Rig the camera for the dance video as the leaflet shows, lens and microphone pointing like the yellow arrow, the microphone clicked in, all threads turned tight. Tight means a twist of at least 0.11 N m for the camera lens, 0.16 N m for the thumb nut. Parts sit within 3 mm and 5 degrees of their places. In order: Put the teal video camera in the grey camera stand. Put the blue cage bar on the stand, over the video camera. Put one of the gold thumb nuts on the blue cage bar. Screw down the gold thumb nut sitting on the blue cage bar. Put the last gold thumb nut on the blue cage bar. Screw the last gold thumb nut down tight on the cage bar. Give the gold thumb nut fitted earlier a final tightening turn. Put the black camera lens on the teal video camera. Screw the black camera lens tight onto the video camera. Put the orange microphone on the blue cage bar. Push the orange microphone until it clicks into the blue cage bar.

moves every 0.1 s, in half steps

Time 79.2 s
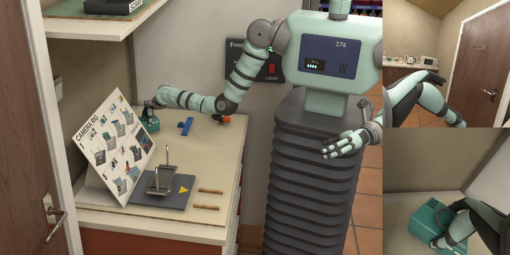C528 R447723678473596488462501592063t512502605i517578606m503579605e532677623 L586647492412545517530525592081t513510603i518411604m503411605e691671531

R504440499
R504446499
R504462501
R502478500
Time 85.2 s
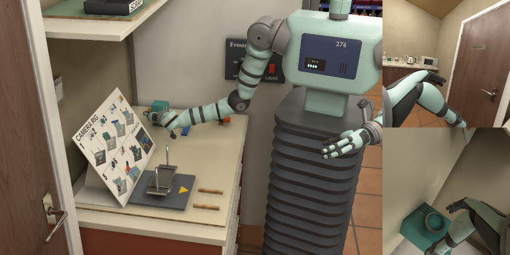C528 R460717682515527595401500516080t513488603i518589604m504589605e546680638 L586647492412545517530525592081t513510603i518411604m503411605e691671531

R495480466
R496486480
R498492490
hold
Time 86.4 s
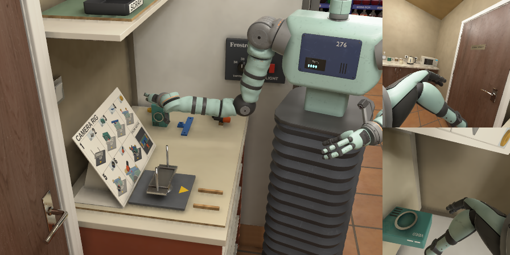C528 R461698679512556582410470533080t513489603i518589604m504589605e550682632 L586647492412545517530525592081t513510603i518411604m503411605e691671531

R515442513471516547500
R516450511471516547500
R517458513470518545500
R517464515470518545500
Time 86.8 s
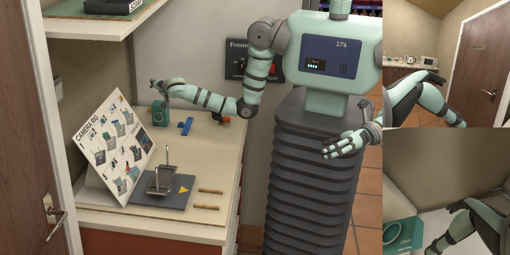C528 R464689682498575566430452553080t513489603i518589604m504589605e552683627 L586647492412545517530525592081t513510603i518411604m503411605e691671531

R519472515471518547500e511502486
R519480515469516547500
R519488515469516547500
R519494515470518545500
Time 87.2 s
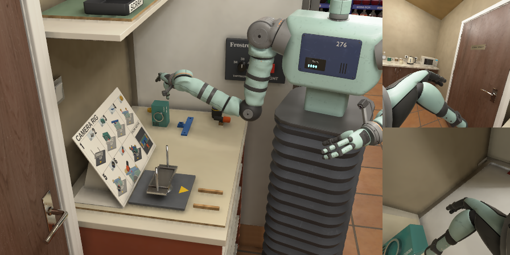C528 R467686684476585547457447573080t513489603i518589604m504589605e555683623 L586647492412545517530525592081t513510603i518411604m503411605e691671531

R519502515470518545500e518502488
R519508515471516547500e523502493
R519516515471516547500e524502485
R519522513469516547500e520500480
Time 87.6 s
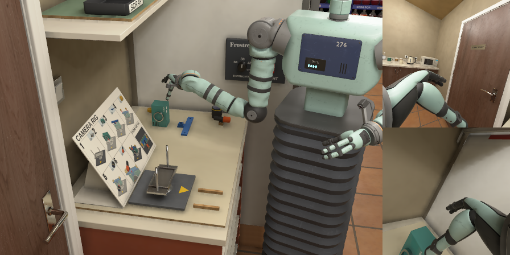C528 R470689687451581532486456589080t513489603i518589604m504589605e559683620 L586647492412545517530525592081t513510603i518411604m503411605e691671531

R519528513468516545500e512498467
R517534513468518545500e496494448
R514544511470518545500e484490438
R514550507470516545500e478488441
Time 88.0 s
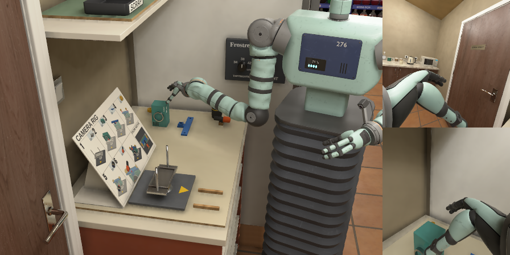C528 R473697689428566522510478597080t513489603i518589604m504589605e559682611 L586647492412545517530525592081t513510603i518411604m503411605e691671531

R513550506472514542500e477488454
R511544506476514535500e477490466
R507534507483512526500e477492478
R505522505489508516500e483496487
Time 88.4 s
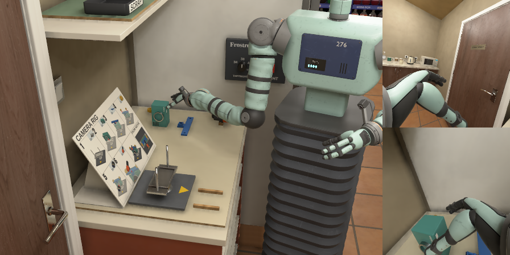C528 R475706690415549520521498598080t513489603i518589604m504589605e555680603 L586647492412545517530525592081t513510603i518411604m503411605e691671531

R502510502493504507500e491498494
Re495498497
hold
hold
hold
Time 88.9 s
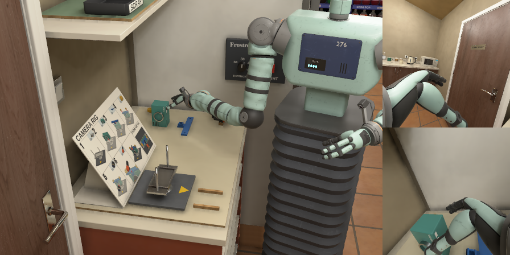C528 R475707690415548520523500597080t513489603i518589604m504589605e553680602 L586647492412545517530525592081t513510603i518411604m503411605e691670531

hold
hold
R500498502
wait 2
R494514501e490498500
R488530502502498500500e478498500
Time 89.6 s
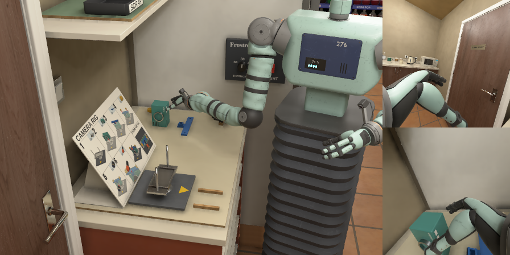C528 R474710690415548519522500598080t513489603i518589604m504589605e552680602 L586647492412545517530525592081t513510603i518411604m503411605e691670531

R484534503e474498503
R485534505e477498509
R483528505
R481522506
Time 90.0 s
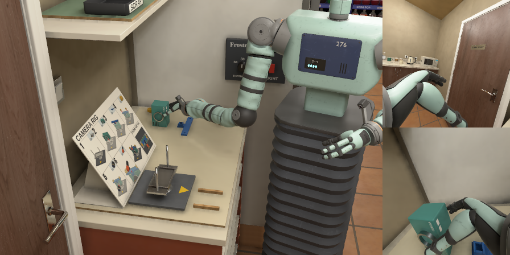C528 R470717691414548519522499598080t513489603i518589604m504589605e547679604 L586647492412545517530525592081t513510603i518411604m503411605e691670531

R479516506
R479510506
R482508504
R484506503
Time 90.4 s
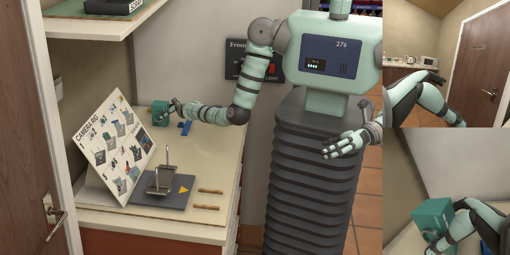C528 R466720692414548519522499598080t513489603i518590604m504589605e542678606 L586647492412545517530525592081t513510603i518411604m503411605e691670531

hold
hold
R498498498
hold
hold
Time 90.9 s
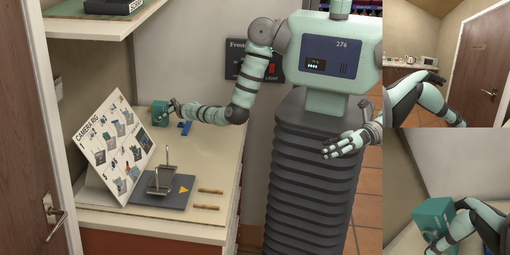C528 R465721693414548519522500598080t513489603i518590604m504589605e541678607 L586647492412545517530525592081t513510603i518411604m503411605e691671531

Rt500501500m500499500
Rt499507501m500493500
Rt499512501m500488500
Rt500515501m500488500
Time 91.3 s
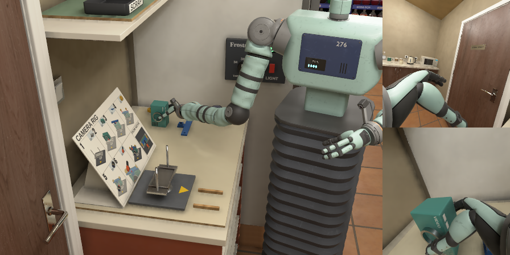C528 R465721692415548519522500598078t513495604i518589604m504583605e540678607 L586647492412545517530525592081t513510603i518411604m503411605e691671531

Rt500513500m500488500
Rt500512500m500488500
Rt500499500m500488500
Rt501513500i500492503m500497500
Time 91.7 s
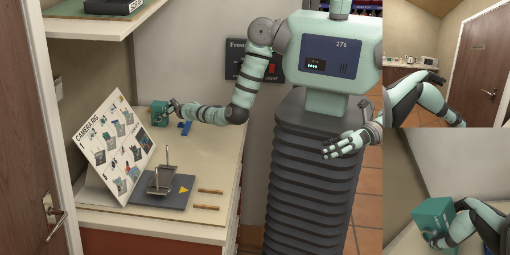C528 R464721692415548519522499598065t512504604i518589604m504574606e540678607 L586647492412545517530525592081t513510603i518411604m503411605e691671531

Rt502533494i499478504m500491498
Rt505552484i499466503m500486497
Rt505551481i499469501m500482496
Ri500474500m500481496
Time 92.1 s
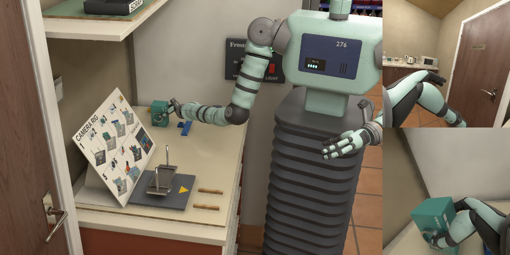C528 R465720692414548519522500598056t513507604i517577607m504574605e541678607 L586647492412545517530525592081t513510603i518411604m503411605e691671531

Ri500477500
R500490500
R500476500t504549482
R500458500
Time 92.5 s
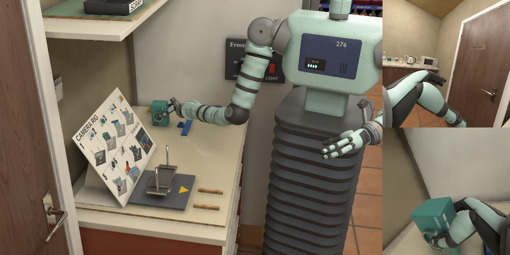C528 R464719693415548519522500598054t511507604i517575607m503574605e541678606 L586647492412545517530525592081t513510603i518411604m503411605e691671531

R502444500500500502500
R504444499
R504456499
R504472499
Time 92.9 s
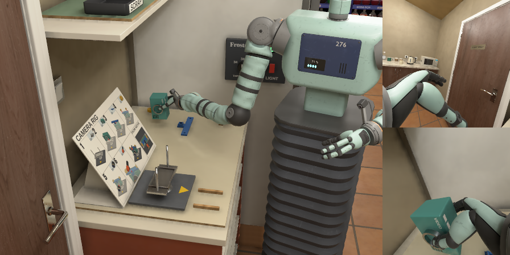C528 R464709692414548519522500598054t510507604i518575607m503574605e541678604 L586647492412545517530525592081t513510603i518411604m503411605e691671531

Rt509549482i499480500
hold
hold
R502490500
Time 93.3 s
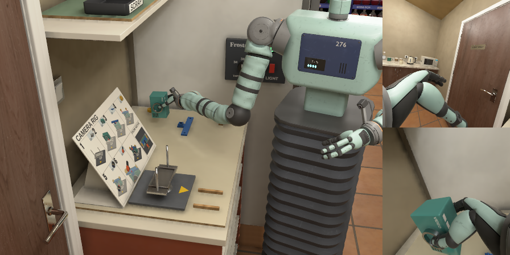C528 R464708692414548519522500598054t512507604i517575607m503574605e541678604 L586647492412545517530525592081t513510603i518411604m503411605e691671531

R500474498500498498500
R497456495498496492500
R489440486496492489500
R484430479495490487500
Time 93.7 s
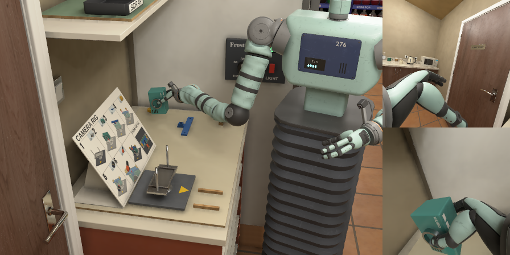C528 R463701691417553515518501598054t512507604i517575607m503574605e540677602 L586647492412545517530525592081t513510603i518411604m503411605e691671531

R481436477497490484500
R482448479497490484500
R484460483496490489500
R489474488496492491500
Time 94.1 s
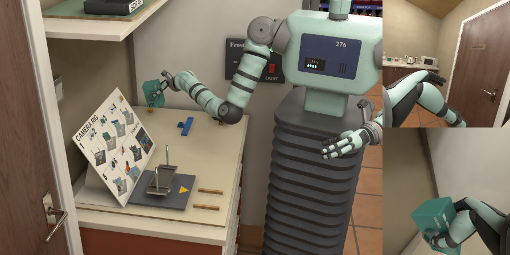C528 R458691686422563507511502599054t512507604i517575607m503574605e533674601 L586647492412545517530525592081t513510603i518411604m503411605e691671531

R497484495499496494500
Re503504505
hold
hold
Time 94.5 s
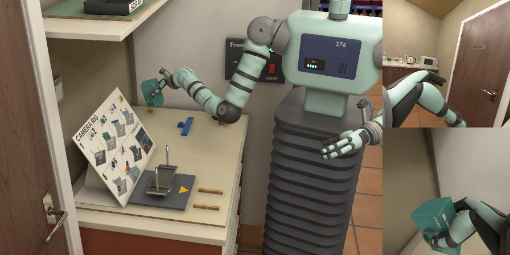C528 R457690685424565505509502600054t512507604i517575607m503574605e533674601 L586647492412545517530525592081t513510603i518411604m503411605e691671531

B499500500
Ri500481501 B491498499
B476494497
B462491495
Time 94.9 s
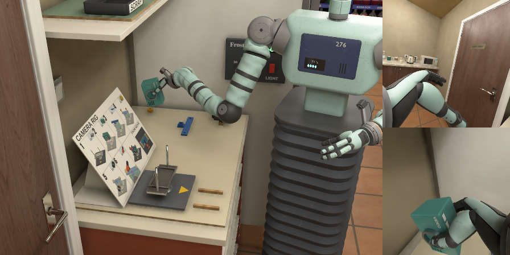C528 R458689688424565506510501600056t512507604i517577607m503574605e534674607 L586648494412545518531524592081t513510603i518411604m503411605e692671536

B454490493
B453490493
B460491494
B473494496
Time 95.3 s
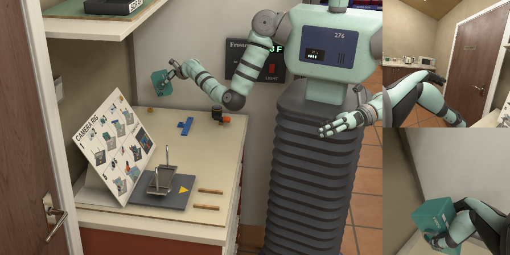C528 R467690716424565507512504599056t512507604i518578607m503574605e540674628 L591646520412545518533526591081t513510603i518411604m503411605e697671554

hold
hold
hold
hold
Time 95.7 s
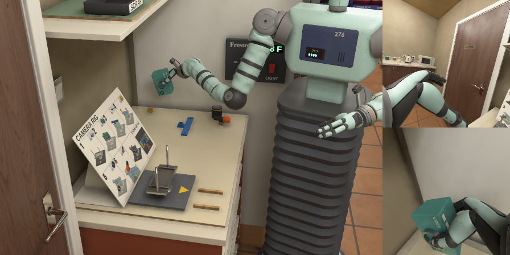C528 R467689714424565508512502599056t512507604i518578607m503574605e541673629 L590648518413545519533524591081t513510603i518411604m503411605e697670555

R507498515
hold
hold
hold
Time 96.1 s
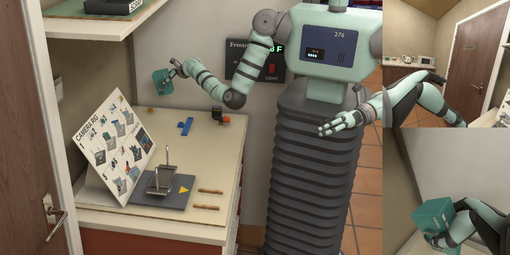C528 R468690717424565507512503599056t512507604i518578607m503574605e540674630 L591647521413545519533525591081t513510603i518411604m503411605e697671556

hold
hold
hold
Rt506550482i499479501 L502500500
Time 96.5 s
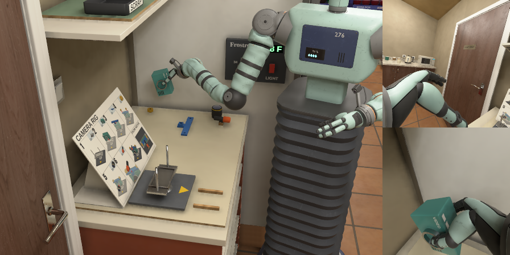C528 R467690715424565508512502599056t512507604i518578607m503574605e541674630 L590648519413545519533525591081t513510603i518411604m503411605e697671556

Re496506499 L503504505e500508500
L505508505e500512500
Re491514498 L504514501e500518500
Re489516498 L504516499e500520498
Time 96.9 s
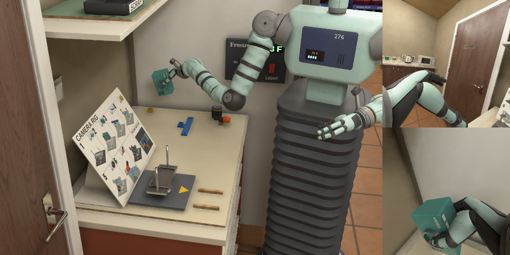C528 R467690716424565507512502599057t512507604i517578607m503574605e540675630 L590650520413545519533525591081t513510603i518411604m503411605e697673556

R503490497e487520499 L503522497e500526498
Re485522497 L503526497e500530498
Re483524498 L504528499e500532498
Ri499479501m502481497e481526498 L504530501e500536498
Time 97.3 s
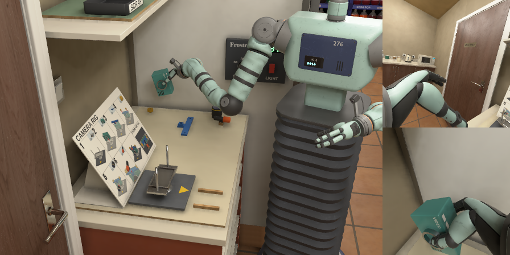C528 R467690716424565507512502599057t512507604i517578607m503574605e537680629 L590657520413545519533525591081t513510603i518411604m503411605e697679556

Re477528499 L504534499e500538498
Re475530499 L504536499e500542498
R504490499e473530500 L504538499e500544498
Re471528500 L504538499e500544498
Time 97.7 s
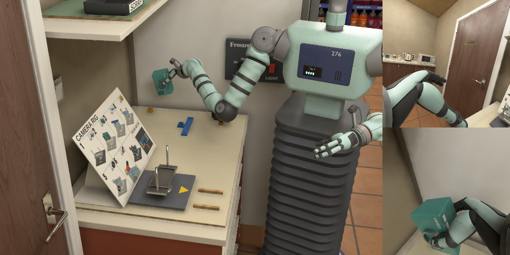C528 R467690716424565507512503599056t512507604i517577607m504574605e532687629 L590666520413545519533525591081t513510603i518411604m503411605e697689556

Re471528500 L504538499e500542498
Re472526502 L504540499e500542498
Re470526503 L504540499e500544498
Re470526503 L504538501e498544498
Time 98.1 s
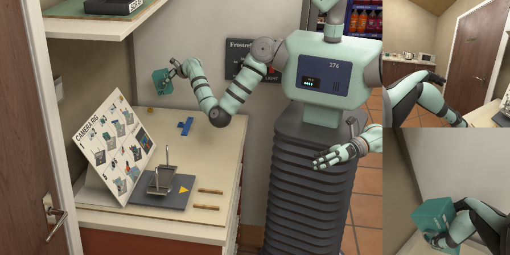C528 R467690716424565507512502599056t512507604i517577607m504574605e526693629 L590675519413545519533525591081t513510603i518411604m503411605e697698555

Re470524503 L504538499e498544498
Re468522503 L504536499e499542496
Re468522505 L504534501e499542494
R504494501e470520505 L504530501e497540495
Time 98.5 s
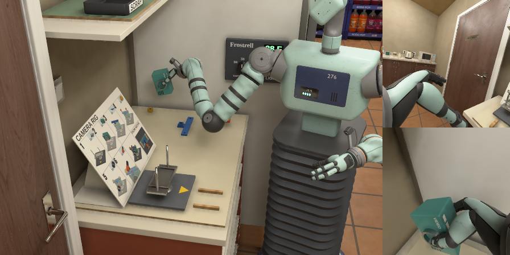C528 R467690716424565507512502599056t512507604i517577607m504574605e519699629 L590684519413545519533525591081t513510603i518411604m503411605e697708555

Re474516504 L504526499e497536495
Re479514505 L502524502e497530497
Re482512504 L502522502e498526498
Rt508551482m500481497e486508503 L504516501e498520500
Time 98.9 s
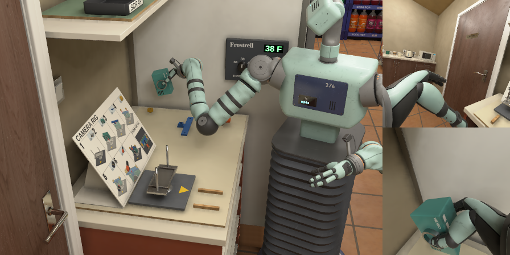C528 R467690716424565507512503599056t512507604i517577607m504574605e514702630 L590690519413545519533525591081t513510603i518411604m503411605e696715554

L504512501e500514500
L504508501e500510500
R504496499 Le498506500
hold
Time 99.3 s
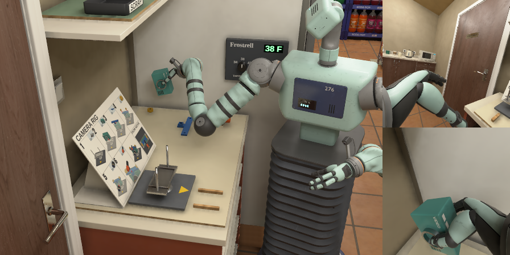C528 R467690716424565507512502599056t513507604i517577607m503574605e512703631 L590692520413545519533525591081t513510603i518411604m503411605e696718554

hold
hold
R506476488503496497500
R506454472506490492500
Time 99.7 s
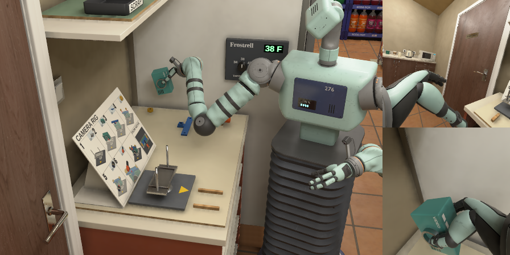C528 R467687714425566507510501600056t513507604i517577607m503574605e512703630 L590692520413545519533525591081t513510603i518411604m503411605e696718554

R504434454510486488500
R505418439513482483500
R506410427514478480500t505551482e475458479
R506410419516476480500e478458474
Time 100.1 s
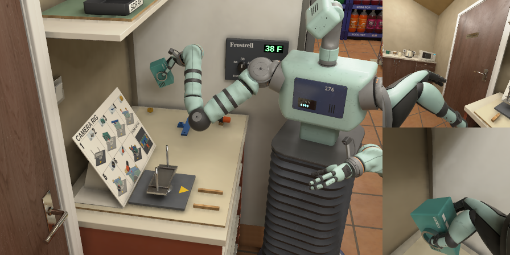C528 R468670700434575504495490599056t513506604i517577607m503574605e506694626 L590692520413545519533525591081t513510603i518411604m503411605e696718554

R505416413516476480500e482456465
R505424405514476478500e486456456
R506432398514476478500
R505440394516476480500
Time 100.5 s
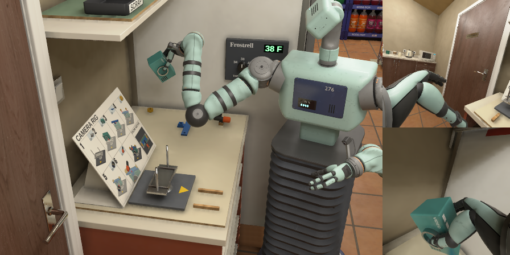C528 R469656678447585503475481595056t513507604i517577607m503574606e504685617 L590692520413545519533525591081t513510603i518411604m503411605e696718554

R504448390516476480500
R506458388514474478500
R505466386514474478500e524484441
R504474382516476478500
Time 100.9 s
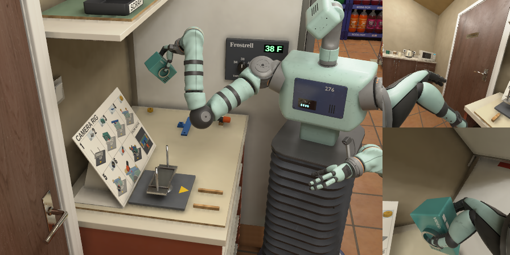C528 R469649653461592505455476586056t513506604i517577607m503574606e508680604 L590692519413545519533525591081t513510603i518411604m503411605e696718554

R504482382516476478500
R506488380514476478500
R506496380514476478500
R506502380514476480500e551504452
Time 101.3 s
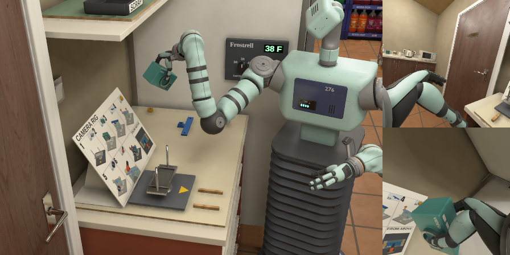C528 R470648627475596511437475574056t513507604i517577607m504574606e517679591 L590692519413545519533525591081t513510603i518411604m503411605e696718554

R506512382514476480500e552506458
R505520384514476478500e554504459
R503528385516476478500 L502498502
R503536387516474478500
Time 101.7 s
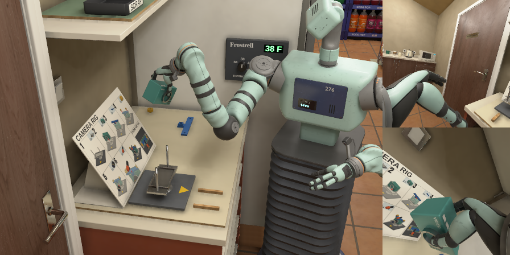C528 R471654602488597519422479558056t513506604i517577607m504574606e529680583 L591692519413545519533525591081t513510603i518411604m503411605e696718554

R506546390514474478500
R505552394514476478500
R504562401516476478500
R505570405515476476500t504551481
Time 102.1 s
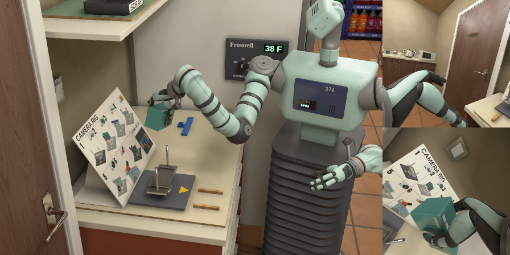C528 R472668579500595530410487541056t514506604i517577607m504574606e538681578 L591692519413545519533525591081t513510603i518411604m503411605e696718554

R503578413513476477500e520510496
R503582423514476480500
R503582442511480483500
R503578460508486488500
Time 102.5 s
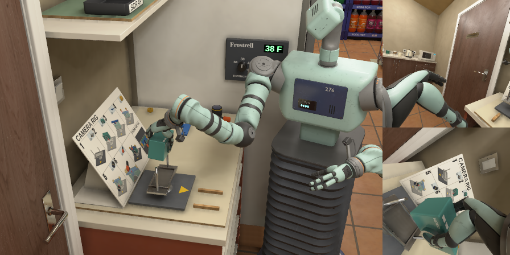C528 R472686564508591540403497526057t513506604i517577607m504575606e542684578 L591692519413545519533525591081t513510603i518411604m503411605e696718554

R503568477503492493500
R504560491
R504552499
R502546502500498500500
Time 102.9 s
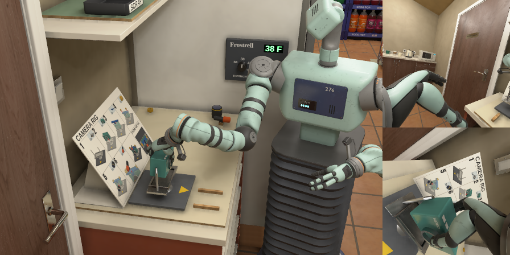C528 R473700562509591541403499523057t513506604i517577607m504575606e544690581 L591692519413545519533525591081t513510603i518411604m503411605e696718554

R502536502
R502524502500500500500
R502508502
hold
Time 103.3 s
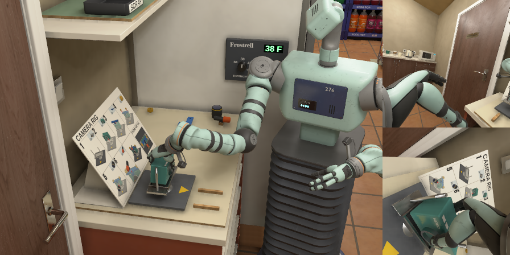C528 R473705562509591541403499523057t513506604i517577607m504575606e545693583 L591692519413545519533525591081t513510603i518411604m503411605e696718554

Rt503551482i501481501m499480496
R500494502
R500494502500500498500
R499496504506500490500
